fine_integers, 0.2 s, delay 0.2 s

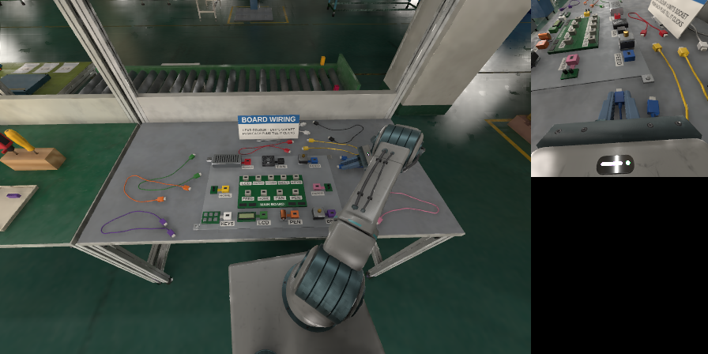R 533 -306 17, 17 84 -52, 98 -20 0, 16. Base. Camera -3 138 709, 60 -10 -79, -16 -99 0
53269,-30628,1669,-17839,-14599,-10022,1639,0,0,0

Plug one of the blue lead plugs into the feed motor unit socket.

53284,-30635,2673,-17745,-14785,-9864,9,0,0,0
